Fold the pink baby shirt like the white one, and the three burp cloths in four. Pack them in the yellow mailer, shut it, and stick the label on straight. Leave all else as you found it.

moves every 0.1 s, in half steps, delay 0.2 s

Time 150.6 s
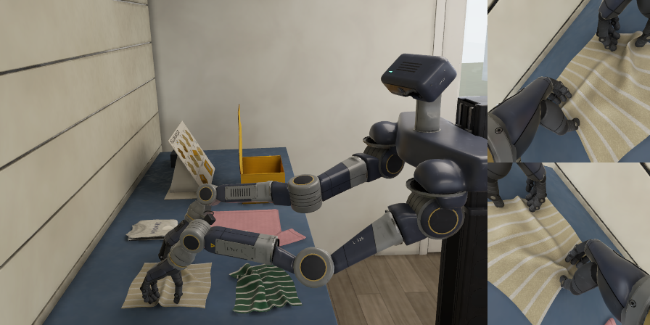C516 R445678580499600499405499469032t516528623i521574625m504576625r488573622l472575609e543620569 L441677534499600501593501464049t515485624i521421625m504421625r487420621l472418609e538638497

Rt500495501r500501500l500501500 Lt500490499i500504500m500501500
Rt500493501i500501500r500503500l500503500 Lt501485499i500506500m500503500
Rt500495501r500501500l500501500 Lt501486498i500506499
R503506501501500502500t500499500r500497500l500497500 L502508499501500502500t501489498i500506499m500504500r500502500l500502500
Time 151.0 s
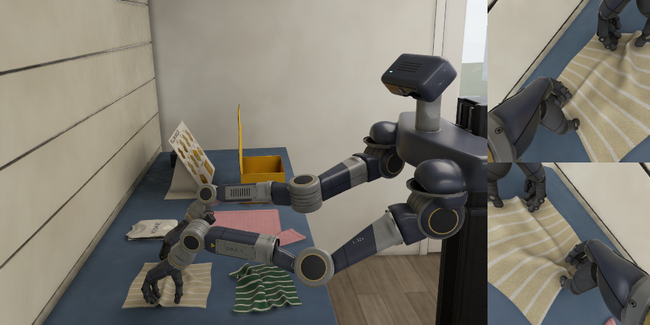C516 R445678580499600499405499468033t515526623i521574625m504575625r488572622l472574609e543620569 L442678533499600500593501464041t515479624i521424625m504422625r487426622l472424609e538639497

Rt500505500i500497500m500499500 Lt500492498i500506499m500505499r500504500l500504500
Rt501510499i500494500m500498500 Lm500504500r500504500l500504500
Rt501510498i500494499 Lt500496500i500504500m500503500r500504500l500504500
R503506501t501509498i500495499m500497499r500499500l500499500 Lt500497500i500504500m500503500r500503500l500503500
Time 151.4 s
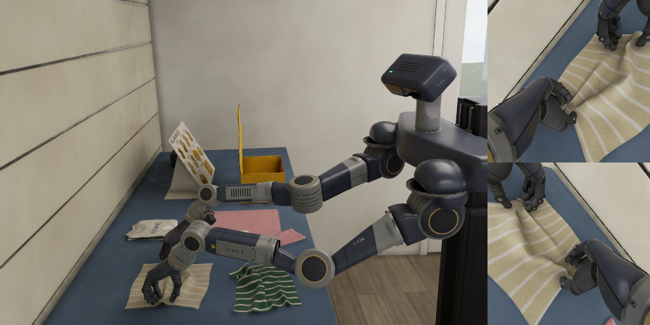C516 R445678580499600500405498469029t515529623i521571625m504574625r488570622l472572609e543620568 L442678534498600501593502463024t516468622i521430624m504428624r487429621l472427609e539639496

R503504501498500501500t500506499i500496500m500496500r500498500l500497500 Lt500497500r500503500l500503500
Ri500497500 Lt500496500i500504500m500503500r500503500l500503500
Ri500497500m500497500r500497500l500497500 L506506498500500500500
Rt500503500i500496500m500497500r500497500l500497500 Lt500497499i500504499m500503500r500503500l500503500
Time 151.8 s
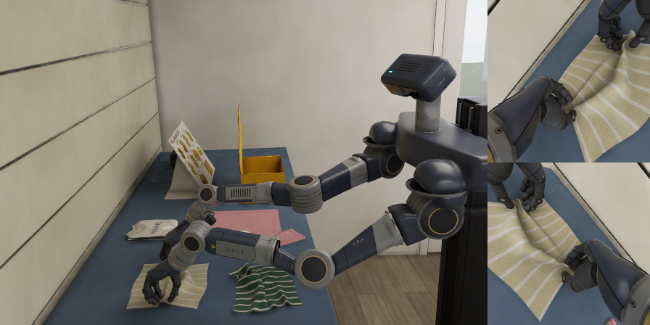C516 R445678580498600499405498469015t516538622i521567625m504570624r488568622l472569609e543620568 L441678534498600501593503463018t516465622i521433624m504431624r487433621l472431609e539639496

R505504502500500500500m500497500r500497500 Lt500497499i500504499m500503500r500503500
Rt500503499i500496499m500497500r500497500l500498500 Li500504499m500503500l501503500
R503504503501500502500t500503499i500496499m500497500r500497500l500497500 L503504497500500500500
Rm500497500 Lt500499500i500503500r500501500
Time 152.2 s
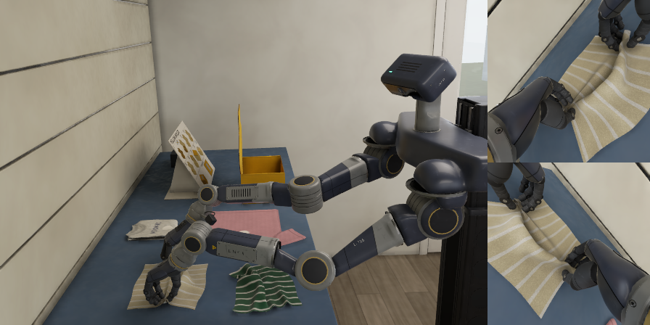C516 R445678580497600498405497469010t516541622i521564625m504567624r488565622l472567609e543620568 L442678534497600501593503463011t516461621i521436624m504434624r487436621l472434609e539640496

L504504499500500500500t500498500m500501500r500501500l500501500
R505502502500500500500t500502500i500498500r500499500l501499500 L504504499501500502500r500502500
Rm500499500r500499500 Lt500498500i500503499m500501500l500501500
R503502503500500500500r500498500l500499500 Li500503500r500502500l500502500
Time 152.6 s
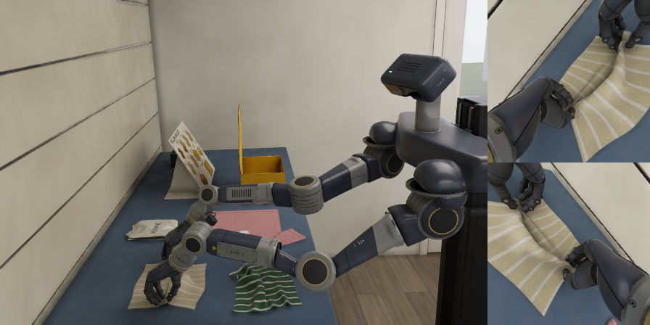C516 R445678580496600498405496468005t516543621i521561624m504564624r488562622l472564609e543620567 L441678534496600502593505463007t516459621i521438624m504436624r487438621l473436609e540641495

Rt500502500i499497500m500498500l500498500 Lt500498500m500501501
R503502503500500500500r500498500
Rt500503499m500498500 Lt500497499i500503499m500502500r500501500l500501500
R503500503t500504499i500497499m500497500r500498500l500498500 L503502497i500504499m500502500r500502500l500502500
Ri500496499
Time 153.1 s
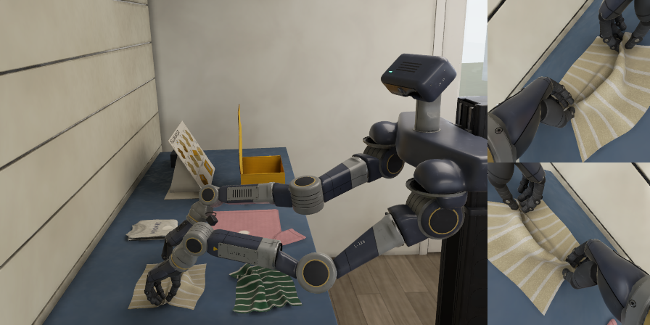C516 R445678580496600498405495468003t516543622i521560625m504564624r488560622l472562609e544620567 L441678534495600502593505463005t516459621i521439624m504437624r487440621l473438609e540641495

R501496504 L503498497
R501492504t500504499m500498500r500499500l500499500 L504494499m500501500
R503488501i500496499r500499500l500499500 L504490499t500498500
R504484501 L504484499r500501500
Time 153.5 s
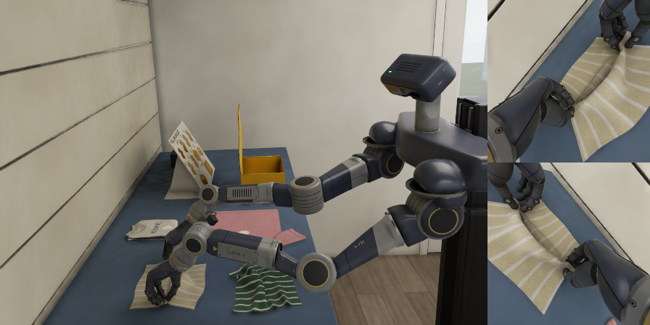C516 R445678580496600498405496468001t516544622i521559625m504561625r488558622l472560609e544620567 L442678533496600502593505463002t516457621i521441624m504439624r487441621l473440609e540641495

R504482501i500495498m500498499r500498500l500499500 L504482499t500498500i499502500m500501500l500501500
R503482501t500505498l500499500 L504482501i499502500
R503486501 L503486501t500498500i500503500m500501500r500501500l500502500
Ri500495499 Lt501497499i500503499m500502500r500502500
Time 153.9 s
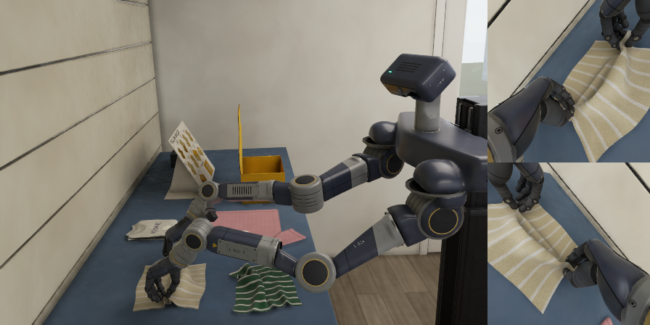C516 R445674580496600498405496468000t516545622i521559625m504559624r488556622l472559609e544618566 L442674533496600502593505463000t515456621i521442624m504440624r487442621l472440609e539640495

Li500504499
Lt501496499m500502500r500502500l500501500
Ll500501500
Rl500499500
Lt501496499i500505499m500501500r500501500l500501500
R504498499 L504496499t501495499l500501500
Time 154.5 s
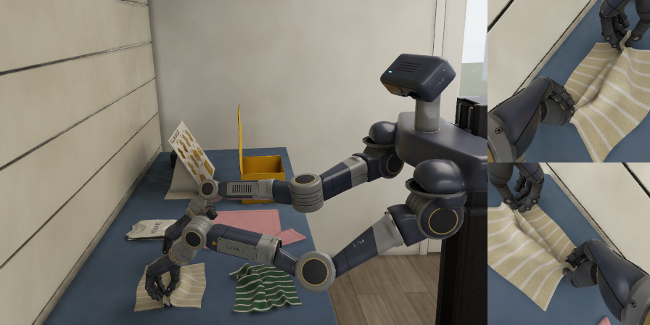C516 R445674580496600498405496468000t516545622i521559625m504559624r488556622l472558609e544618566 L442674533496600502593505463000t516456622i521442625m504443624r487445621l472443609e539640495

hold
Li499506498m500502499r500501500l500502500
L504498501t500494498r500502500
R503498501
hold
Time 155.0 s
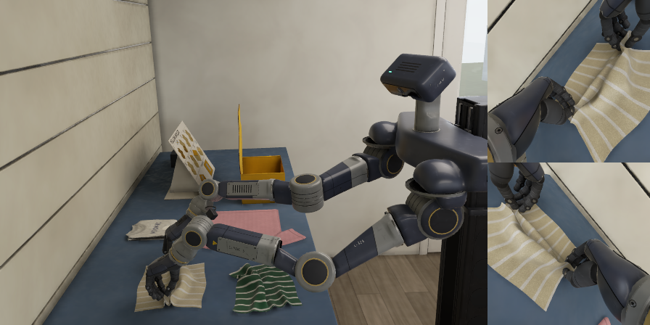C516 R445674580496600498405496468000t516545622i521559625m504559624r488556622l472557609e544618566 L442673533496600502593505463000t516455622i521442625m504443624r487446621l472444609e539640495

hold
R503504501 L504498501500498500500t501495498i500506498m500501500
R503510501499500503500e501498502 Lt500503500i500500499m500496501r500494501l499495501
R503512501e498502505 L504498499500496500500t500516502i500491500m500488501r500485501l499490501
R502510499499500503500e499508504 L504498499t500523502i500485500m500485501r500480500l499483500
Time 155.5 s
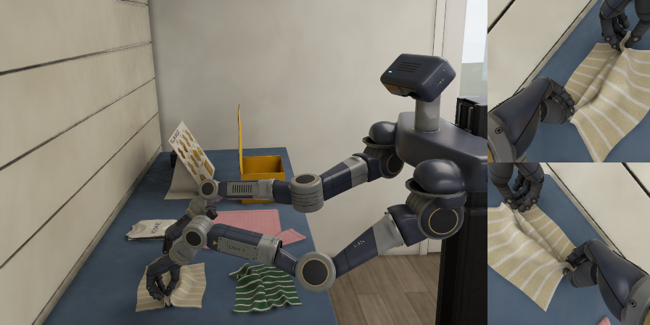C516 R445674580496600498405495468000t516545622i521559625m504559624r488556622l472557609e544618566 L442673533496600502593504464000t515455622i521442625m504444624r487447621l472445609e539641495

R503512501e501510504 L506498498500496500500t500520502m500487501r500486499l501488499
R504512501501500502500e501506502 L506498500m500493500r500492499l501492499
R502506499501500502500e498504505 L504496501500496500500i500497500r500497500l501494499
R497500499m500499500 L504496501
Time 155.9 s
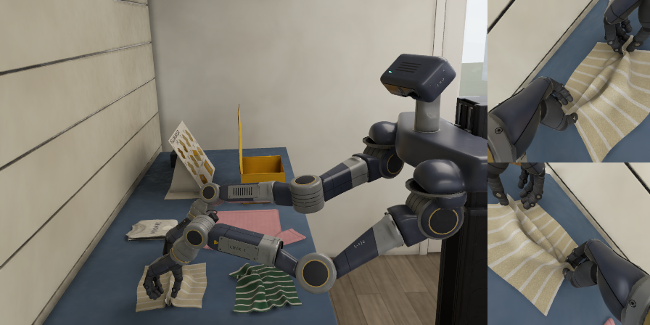C516 R445677580494600498405494468000t516545622i521559625m504559624r488556622l472557609e544619566 L443673533496600502594504467034t515477624i521428625m504428626r487428621l472429610e540641494

R496500499t499501500i500497499r500501500l500502500 L506498500497498499500
R497498499t499492502i500501500m500502501r500505500l500506500 L506498498497496499500
R497498499t499485503i500505501m500505501r500509500l500507500 L504496501500496500500
R497498499i500504501m500504501r500506500l500506500
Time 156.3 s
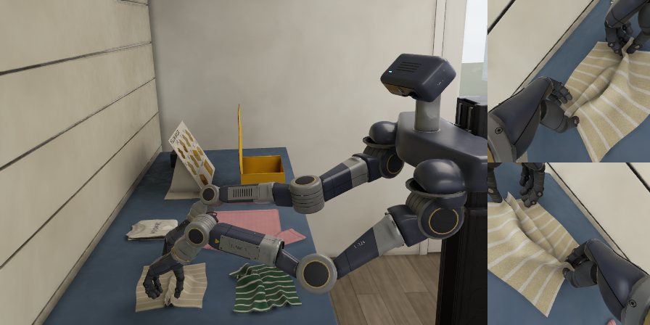C516 R444678580494600498405493468000t516544622i521559625m504559624r488556622l472558609e544619567 L443673533497600501595504469038t515479625i521427625m504427625r487426622l472424609e540641494

R497498499t499486501i500508500m500507500r500508500l500508500 L504498499500498500500
R497500499t499492501i500502500m500502500r500502500l500503500 L506498498499496498500
R496500499t500486500i500508500m500507500r500508500l500508500 L504506501
R496500499t500491500i500503500m500503500r500503500l500503500 L503516501
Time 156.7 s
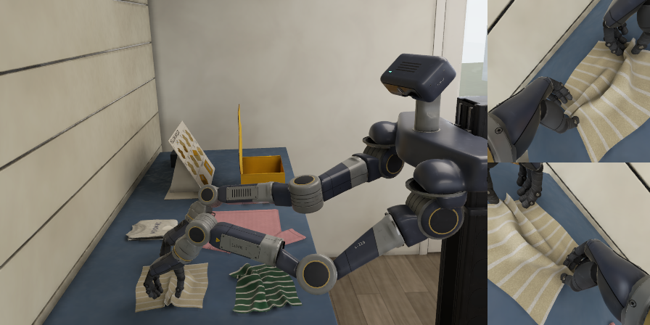C516 R443677579494600498405493468021t515529624i521565625m504566625r488566622l472568609e543619568 L444673532497600501596503471038t515479625i521427625m504427625r487426622l472424609e540642494

R497500499t500485499i500508500m500508500r500508500l500508500 L503522501
R497500499 L502520499
R497504499502500493500t500490499 L502516499
R500506500504500488500t500495500 L502510499
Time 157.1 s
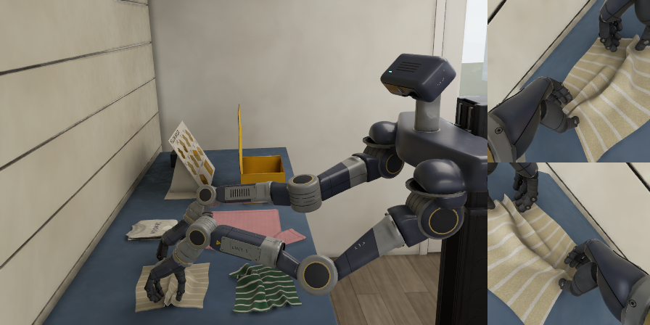C516 R442677579494600498405493468039t515517624i521572626m504572625r488572622l472574609e542619569 L444676532498600501596503472038t515479625i521427625m504427625r487426622l472424609e541643495

R503506501503500490500t500498500 L503508501
Rt500503501i500498500m500498500r500498500l500498500 Lt500498500i500502500m500502500r500502500l500502500
Rt500506501 L500508500t500494499i500501500m500501500r500505500l500505500
R505504502t500506501i500496500m500496500r500497500l501497500 L500508500501500502500t500496500i500502500m500503500r500503500l500504500
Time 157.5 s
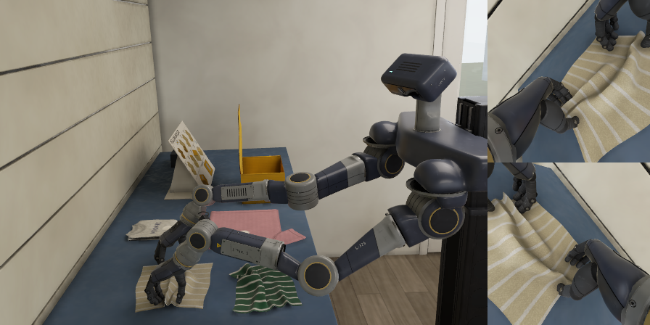C516 R441678579500600500405500468049t515511623i521575626m504575625r488575622l472577609e540619573 L444677533497600501596503472038t515480625i521427625m504427625r487426622l472424609e541643495

R508504504t500506500 L498508501i501500500m499500500r500504500l500504500
R508504504t500506500i500496500m500496500r500496500l500496500 L498508501t501493499i500503500m500501500
R507504502t500505500i500497500 L496508501t500497500i500504500m500504500
R507504502t500505500i500495500m500496500r500496500l500496500 L496508501t500496500r500503500l500503500
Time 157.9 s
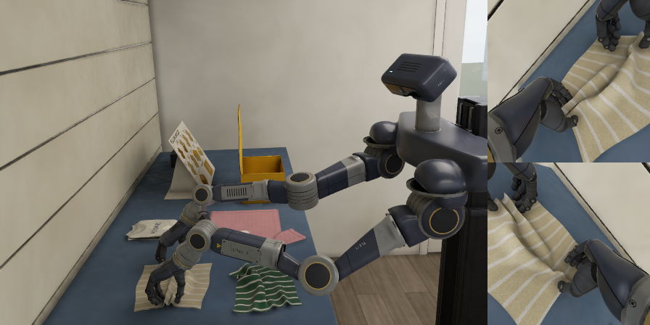C516 R442678579500600500405500468039t515517624i521572626m504571625r488572622l473574609e541619573 L443677533497600501596504472033t515477624i521428625m504429625r487431622l472429609e540642495

R507504502t500505500 L498508501501500502500t500498500i500504500m500505500
R507504502t500505500i500496500m500496500r500496500l500496500 L498508501t500499500i500501500m500499500r500504500l500504500
R507504502t500505500i500497500 L498508501t501493499i500503500m500501500r500503500l500504500
R506504500t500505500i500496500m500496500r500496500l500496500 L496508501501500502500t501489498i500505499m500502499r500503500
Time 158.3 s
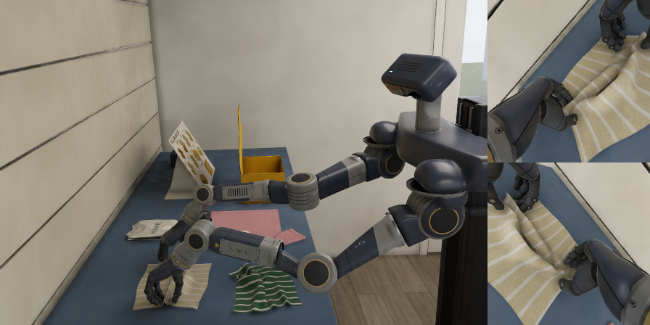C516 R443678579500600500405500468029t515523624i521567626m504567625r488568622l472570609e541619572 L442677533496600501596504472025t515473624i521433625m504434625r487434622l472432609e540642496

R506504500t500505500 Lt501488497
R507504502t500505500i500496500m500496500r500496500l500496500 L499506503501500502500t501491498i500505499m500504499r500502500l501502500
R509504501t500505500 L497504503r500502500
R509504501t500505500i500495500m500496500r500496500l500496500 L499504503501500502500i500503499r500502500l500502500
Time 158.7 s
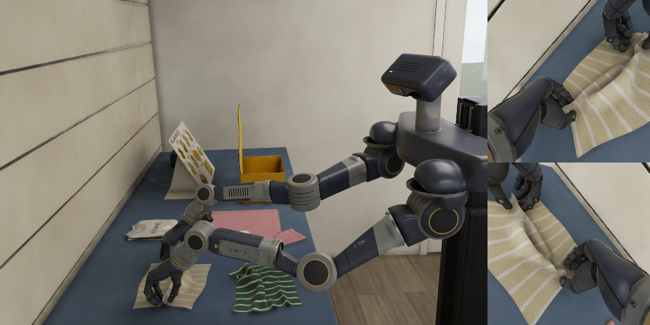C516 R444678580500600500405500468020t515527625i521563626m504563625r488563622l472565609e542619570 L441678533495600502596505472011t515462622i521438624m504435624r487437622l472436609e540642496

R507504502t500505500 L501502502501500504500t500498500m500502501r500502500l500502500
R507504502t500504499i500497499m500499500r500494500l500494500 Lt500498500i500502500r500502500
Rt500509497i499494498m500498499r500493500l500493500 Lm500502500r500502500l500502500
Rt501513496i499492498m500496499 Lt500497499i500503500r500502500l500502500
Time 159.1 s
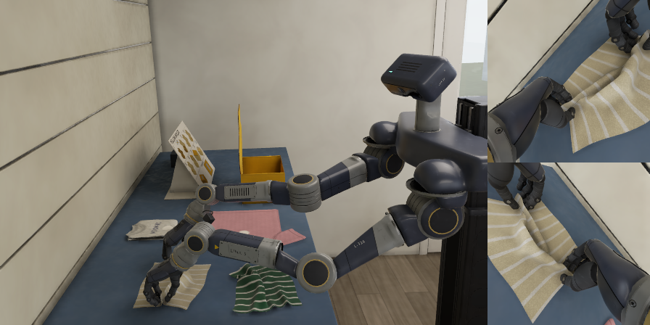C516 R445678580500600500405500468011t515533625i521559626m504559625r488559622l472561609e542619569 L440678534493600502596507471004t516459621i521441623m504439624r487440622l472438609e540642496

Rm500496499 Lm500502500r500502500l500502500
Ri500495498 Li500503499r500502500
Rt501508498i500495498r500499500l500499500 Lt500497499l500501500
Ri500494498m500497499 Ll500501500
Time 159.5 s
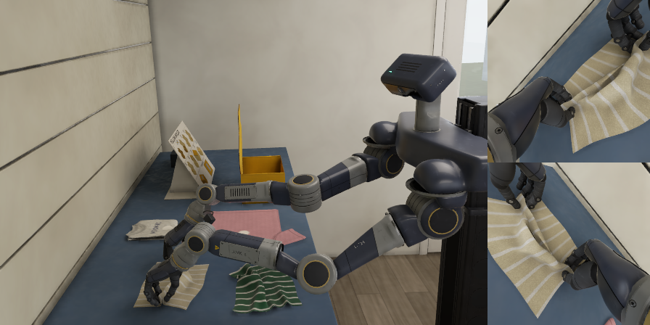C516 R445678580500600500405500468001t516540623i521555625m504556625r488552622l472554609e542619569 L440678534493600502596508471002t516458621i521442624m504441624r487443622l472441609e540642496

Rr500499500 Lm500501500
Rr500499500l501499500
Rt501508497r500498500 Li500503500
Rm500497499 Lr500501500
R504502501499500503500l500499500 L504502499t501496499
R504502501498500505500 L504500499500500500500i499503499m500502500l500501500
R504500501498500505500 Li499504499r500501500
R504498501499500504500 L502498499t500495499
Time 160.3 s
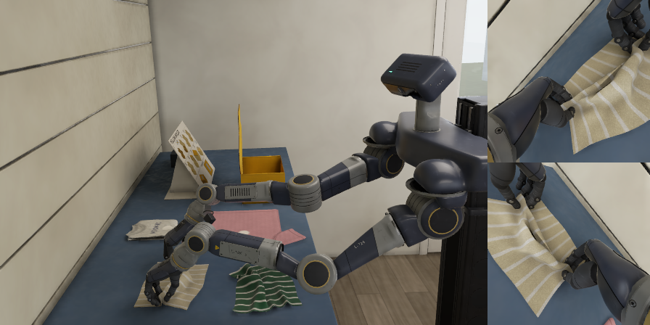C516 R445678580499600499405499468000t516540623i521555625m504555625r488550622l473552609e543619568 L440678534493600502596508471002t516458622i521442625m504441624r487444622l472442609e540642496

R503494501 L502494499l500501500
R503490501i499493498 L502488499m500502499r500501500
R503484501 L502484499t501494498i500505498m500503499l500502500
R502482499m500498499 L504480501r500501500
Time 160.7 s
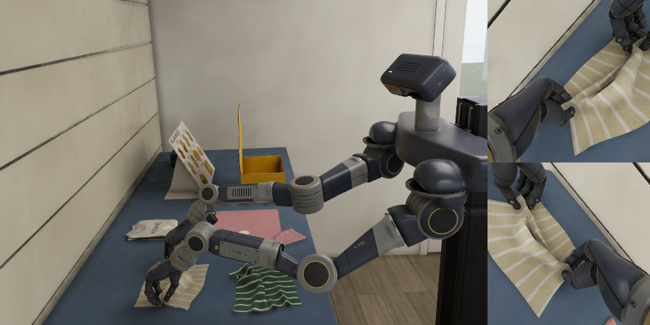C516 R445677580497600499405496468000t516540623i521555625m504555625r488550622l472552609e544619567 L440677533493600502596507471001t515458622i521442625m504441625r487445622l472443609e540642496

R503482501t500509497 L504480501
R504486501 L503486501
R502492499m500498499
R502496499t501509497
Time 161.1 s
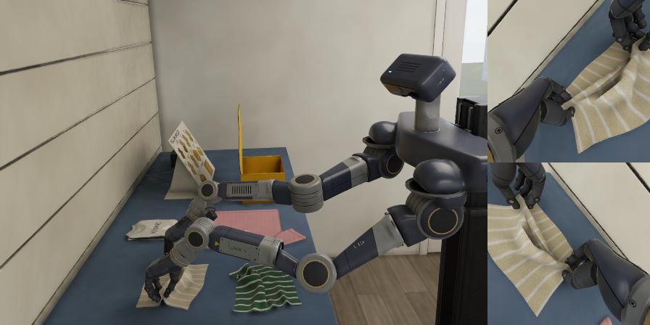C516 R445674580497600499405496468000t516540623i521555625m504554624r488550622l472552609e544618566 L440674533493600502596508472001t516458622i521442625m504442625r487446622l472445609e540642495

L502498499
Rl500499500
hold
hold
hold
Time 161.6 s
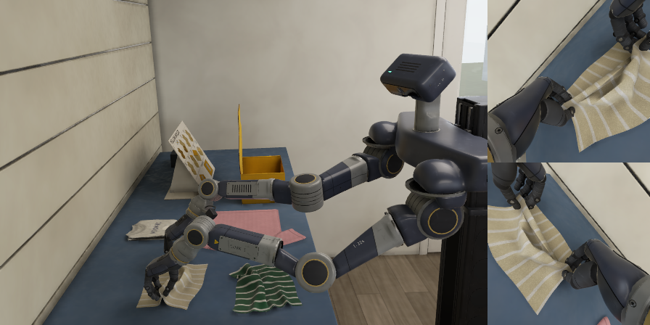C516 R445673580497600499405496468000t516540623i521555625m504554624r488550622l472551609e544618566 L440673533493600502596508471001t516458622i521442625m504442625r487446622l472445609e540641496

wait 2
R501478502498500507500e501486496 L503480501503500508500
R499456503496500514500 L502460499505502513500
R496448501495500516500 L499454498505502515500
R494450500495500516500 L497454499505502515500
R490454501493500517500 L494458500503502516500
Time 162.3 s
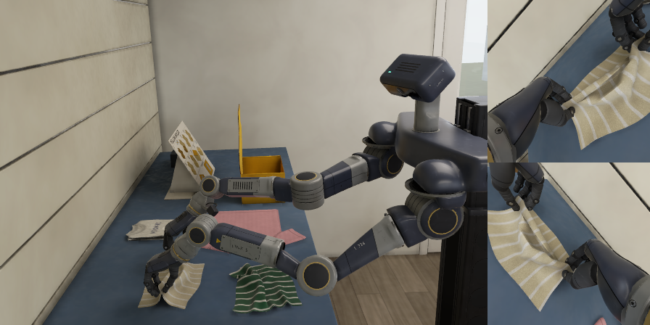C516 R444667580490599497406489469000t516540623i521555625m504554624r488550622l472551609e545614563 L440668533486599505595514471001t516458622i521442625m504442625r487446622l472445609e541643493

R486454503493500517500 L490458501503502516500e498494488
R482456504495500516500 L485460501505502515500
R478458503495500516500 L481460500505502515500
R473460503493500517500 L479466501505502515500
